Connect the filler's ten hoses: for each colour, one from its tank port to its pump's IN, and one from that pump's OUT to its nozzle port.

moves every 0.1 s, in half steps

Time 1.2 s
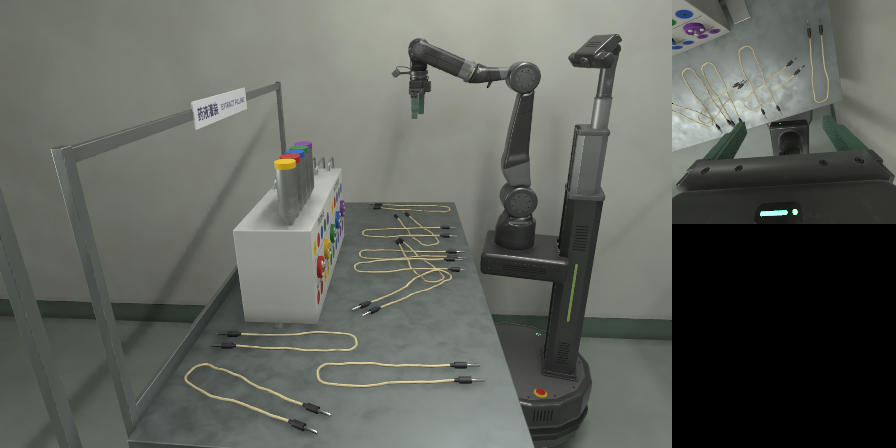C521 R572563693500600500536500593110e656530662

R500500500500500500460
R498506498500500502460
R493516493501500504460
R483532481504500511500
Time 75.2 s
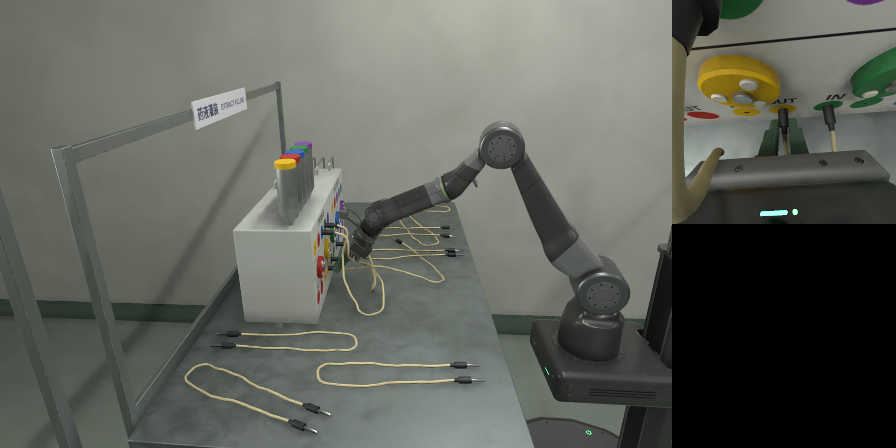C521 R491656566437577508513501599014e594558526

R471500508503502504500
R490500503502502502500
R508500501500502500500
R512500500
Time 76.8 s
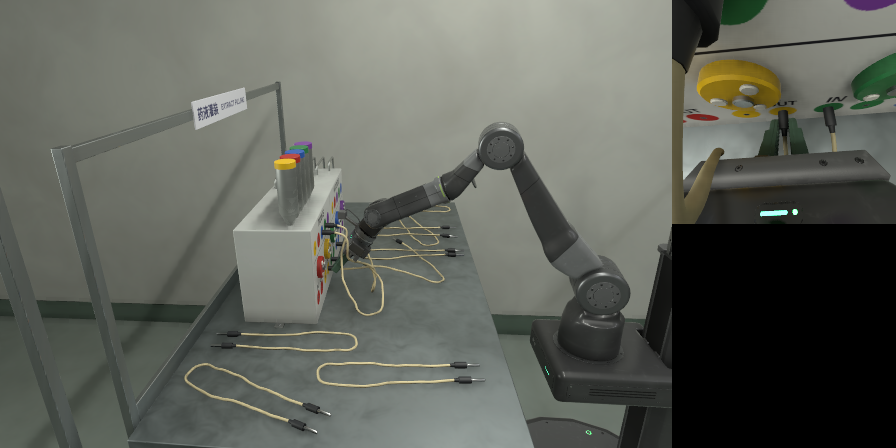C521 R490656566438578508513500599013e593558525

R508500501500502500500
R512500500
hold
hold
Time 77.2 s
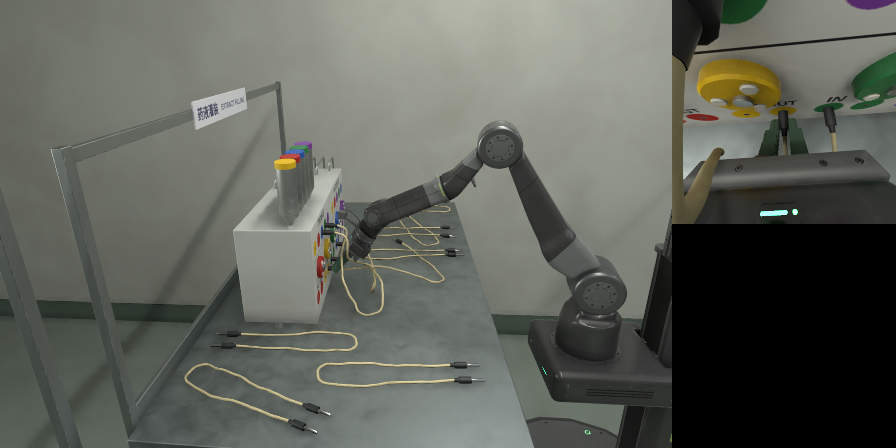C521 R490656566438578508513500599013e594557525

R508500501500500498517
hold
hold
hold
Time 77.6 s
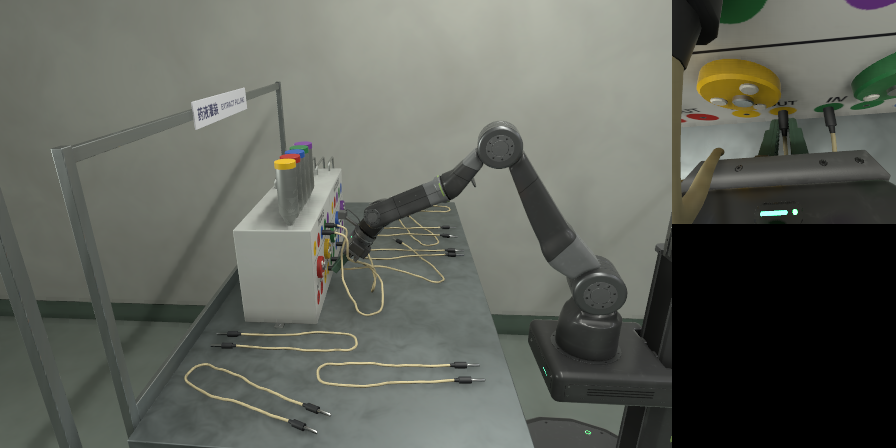C521 R490656566438578508513500599013e594557525

hold
hold
R502498498
R512490496502500498500
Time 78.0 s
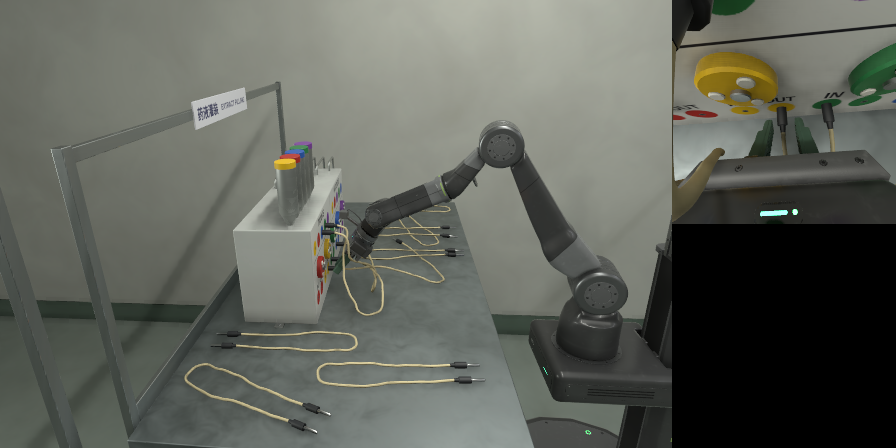C521 R491656566438578508513500599030e595557525

R524480497
R546464494499502496500
R566450493499504492500
R582442497499512490500
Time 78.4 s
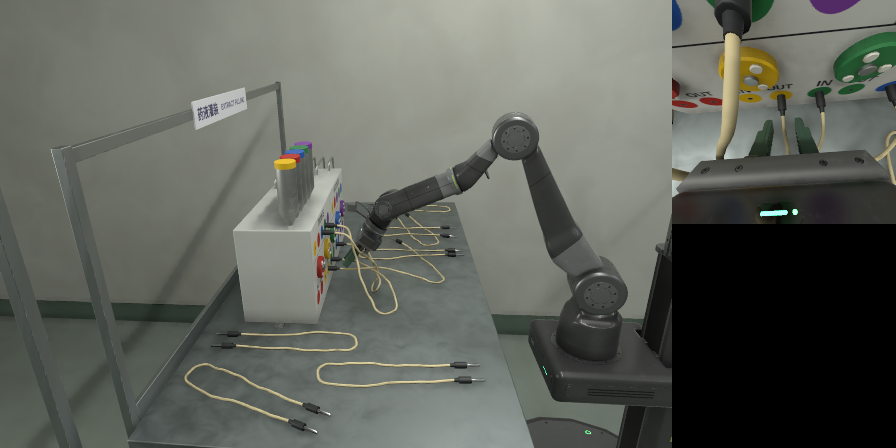C521 R499651565440580509514500599030e604551523

R591446504496524488500
R588458512496538488500
R579474520496550488500
R568488525497556490500
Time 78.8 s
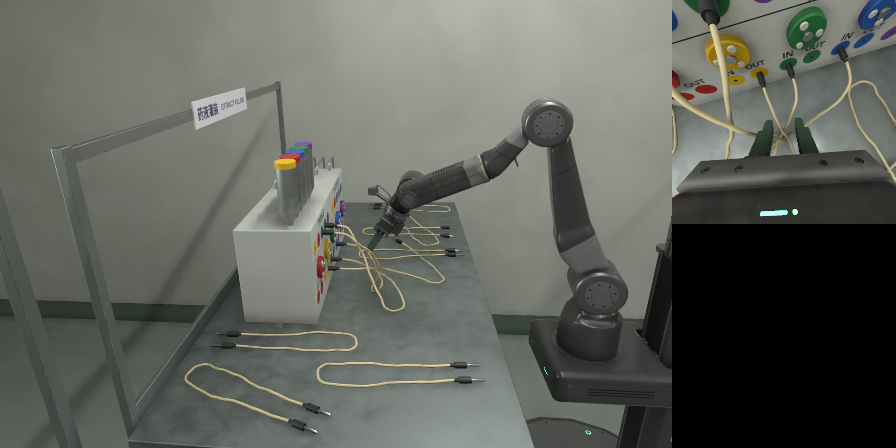C521 R520640568452585521541500591030e618544518

R559496530497560492500
R555500533495562495500
R555504533495562495500
R555502533495562495500
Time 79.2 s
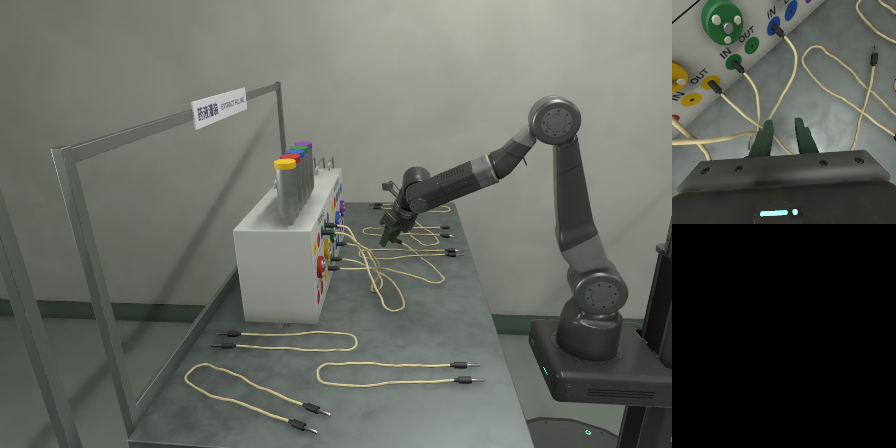C521 R532640575470588536577500564030e621543517

R553502531494562497500
R553502531494562497500
R555502531494560497500
R555502533494560499500
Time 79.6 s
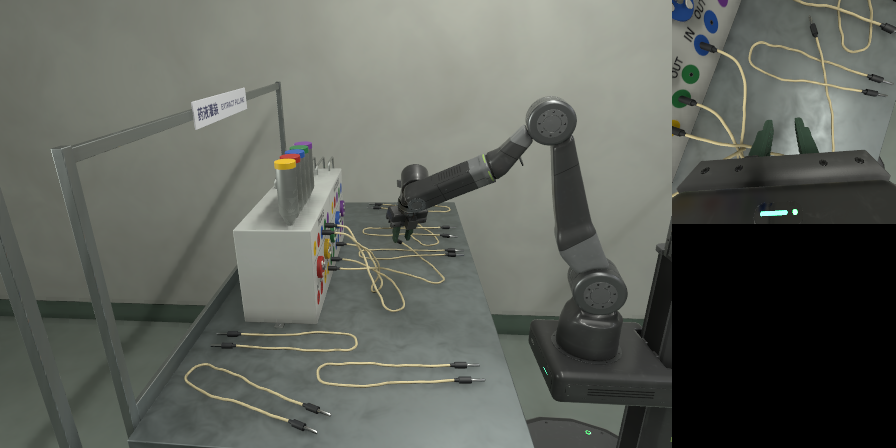C521 R544641582491591541598500521030e620544519

R555502531492562499500
R555502531492562501500
R555502531494560501500
R555502531494560501500
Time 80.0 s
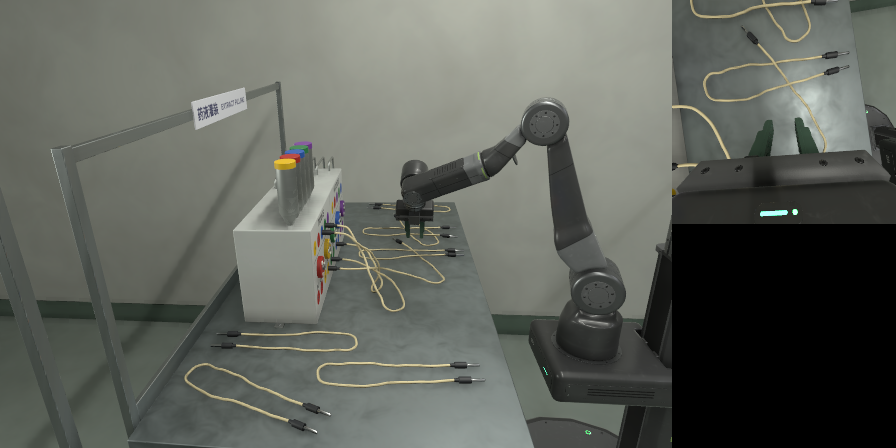C521 R554641589507593536598500480030e618545523

R552502529494560503500
R554502529495560505500
R555502531495560505500
R555502531495560505500
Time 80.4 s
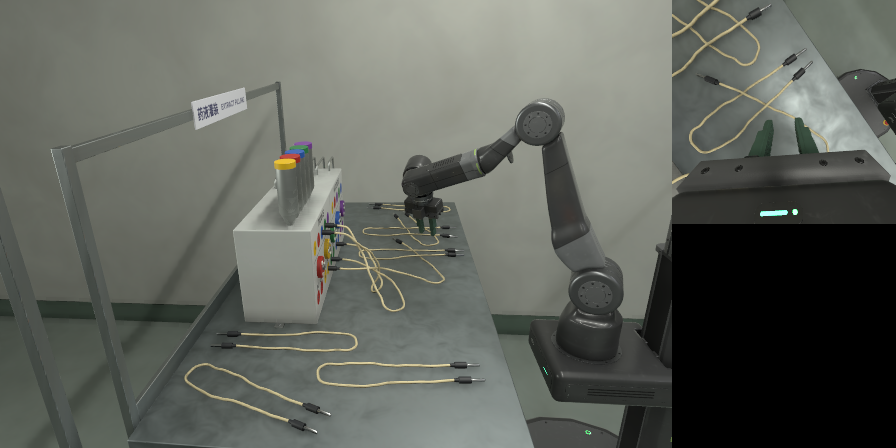C521 R566642596519595525578501438030e618546529

R552502529495560505500
R554502529495560507500
R554502529497560506500
R554508529499560506500
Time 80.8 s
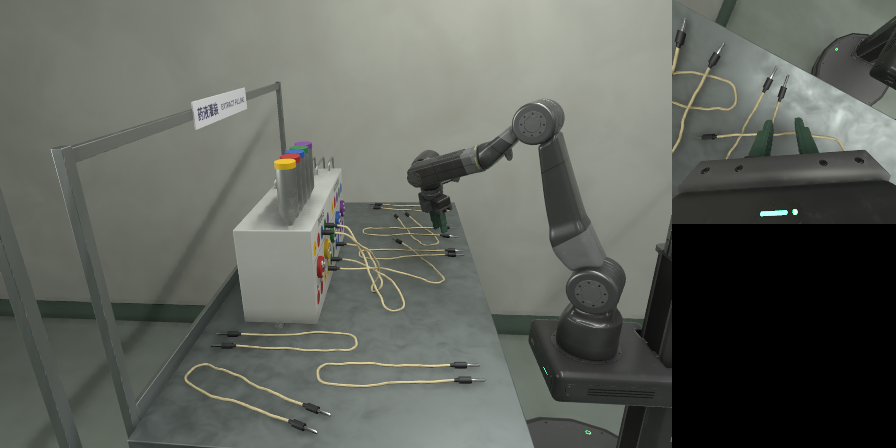C521 R579643604523597509536500407030e620547535

R550520530499558506500
R541538523499546504500
R528554514501532504500
R515548506502516502500
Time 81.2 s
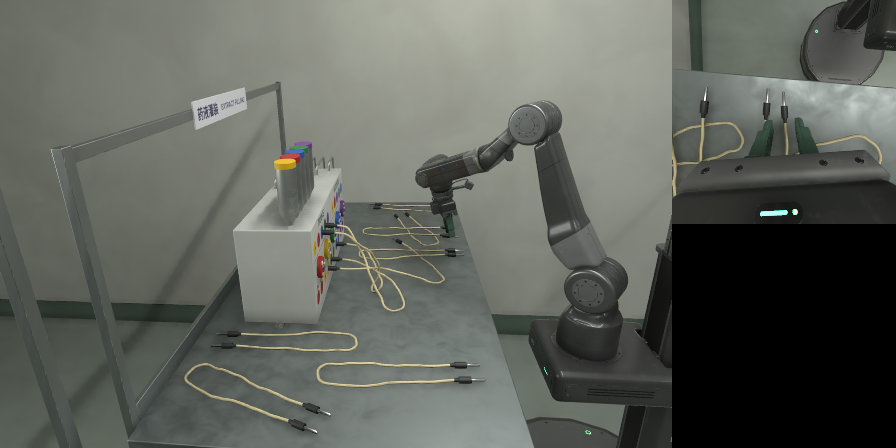C521 R588650609521598500503499400030e620549542

R506532499
R500514498500500500500
R500504498
hold
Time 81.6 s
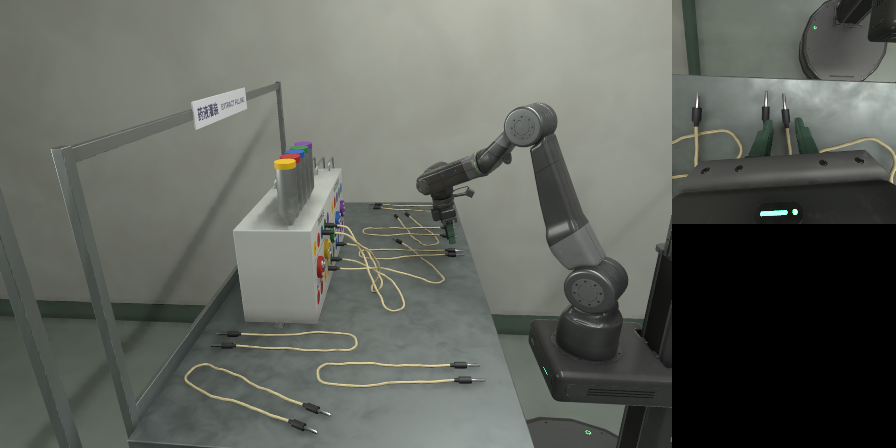C521 R589656609521598499499500400030e619550544

hold
hold
hold
R501498496
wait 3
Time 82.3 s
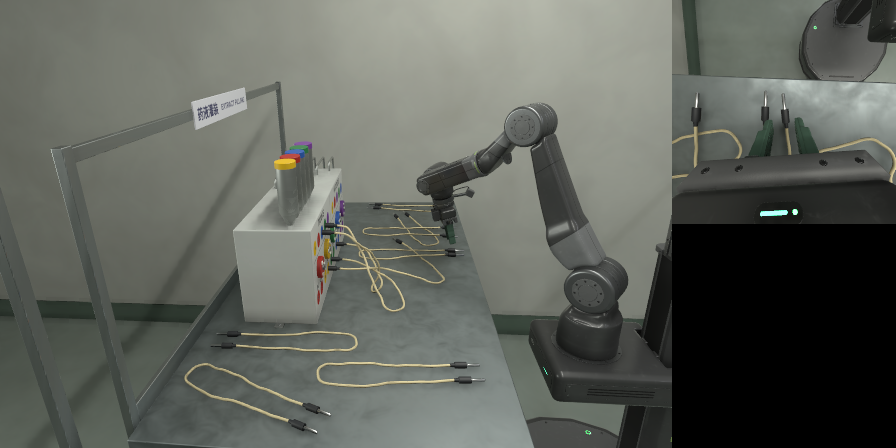C521 R589656609521598499499500400030e619550544

R502504498501500492500
R502510498501498480500
R504520497499496466500
R504528497500494456500
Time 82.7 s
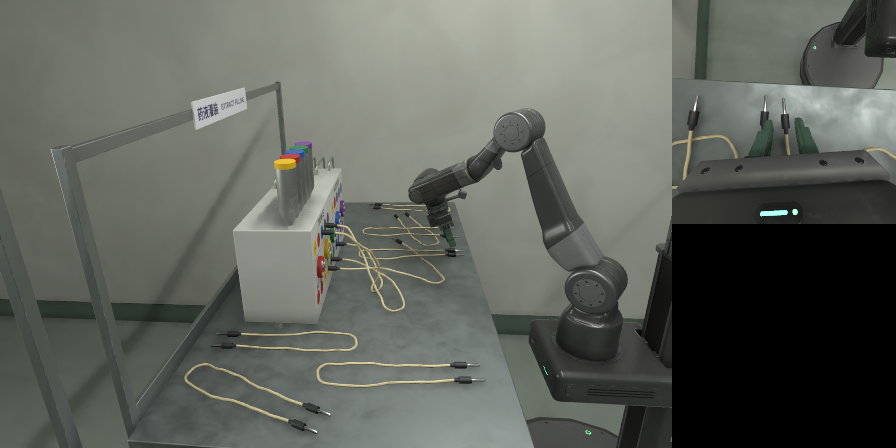C521 R589659609539592500501500400030e613553546

R504538499502494457500
R502540498502496467500
R502534498500498482500
R502524498
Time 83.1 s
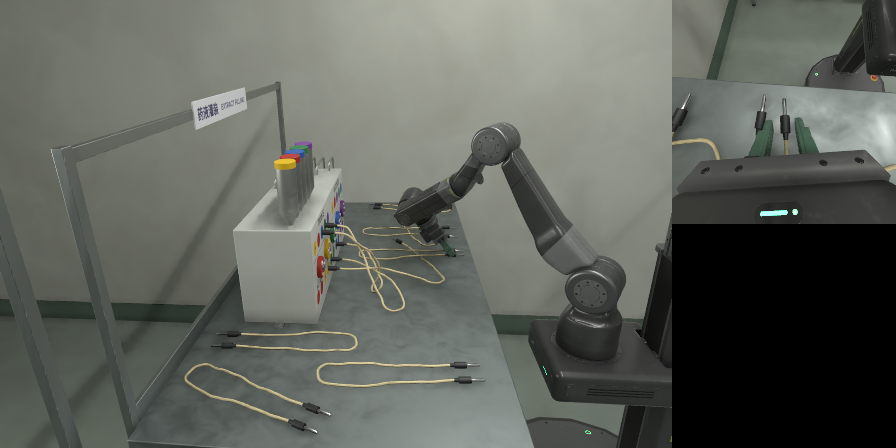C521 R589667609557582502504499400030e601562551

R504510497
hold
hold
R500498500501502508500
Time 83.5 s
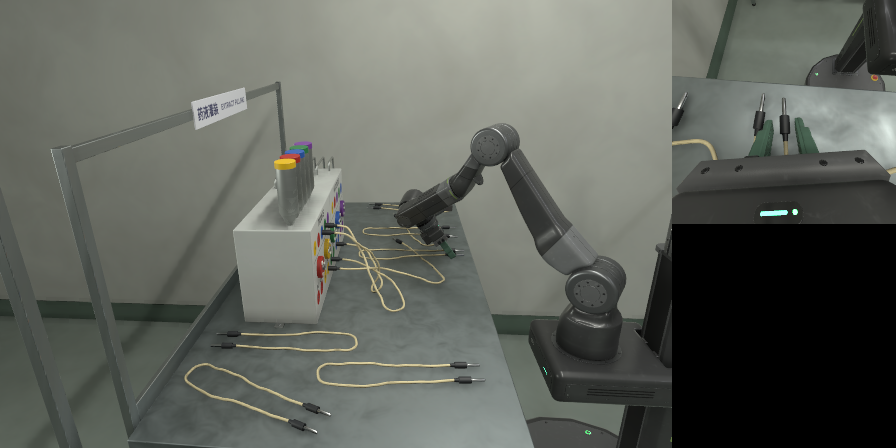C521 R589669609558582502504499400030e600563552

R498496500500504514500
R500496498500504512500
hold
R502498498
hold
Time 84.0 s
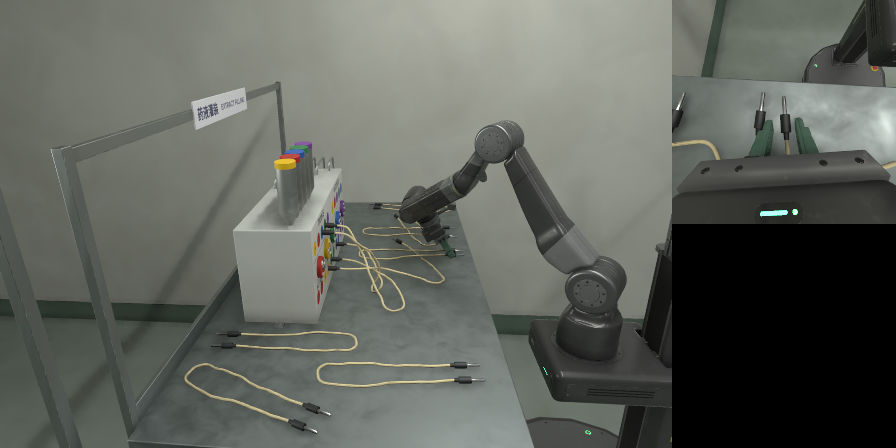C521 R589668609551586500501500400030e603561551

R502498498500500500470
hold
hold
hold
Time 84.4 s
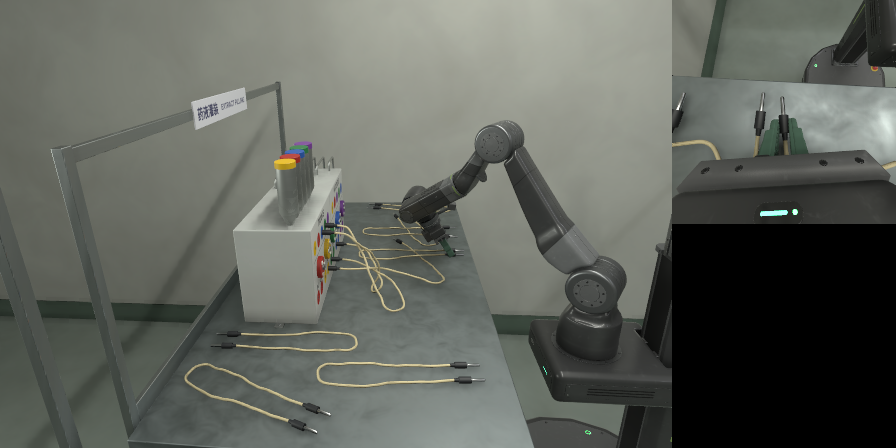C521 R589668609551586500501500400013e603561552

R502496498
R502486498501500504500
R502472498501498508500
R502446498500498514500
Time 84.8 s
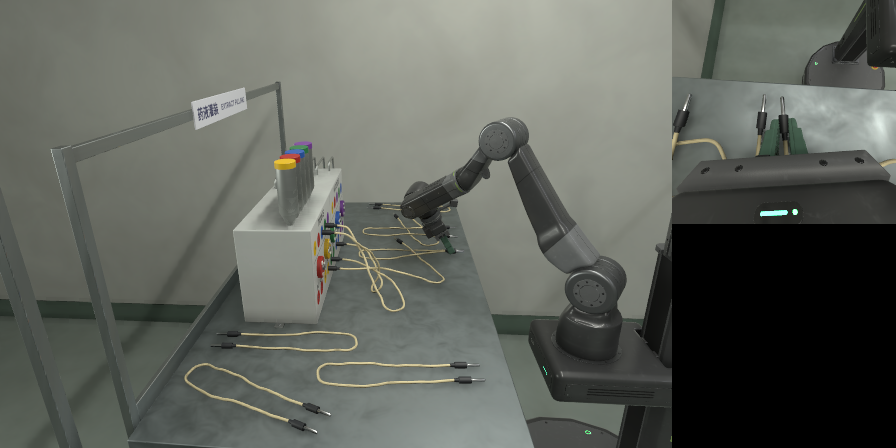C521 R589664609548588501502500400012e605559550

R497424496499494520500
R487414494499480520500
R475420491498464516500
R462444489499450508500
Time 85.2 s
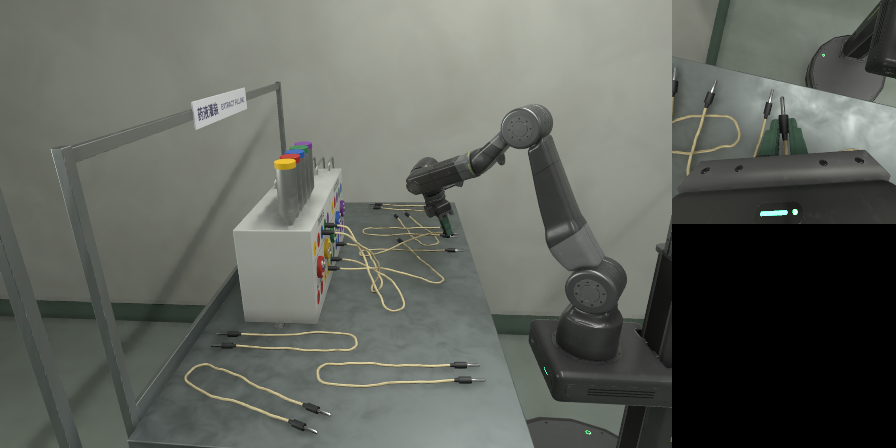C521 R585647608534594508522500403012e615550541

R456470488500440500500
R454486486501436496500
R454490486503438496500
R454490486504438497500
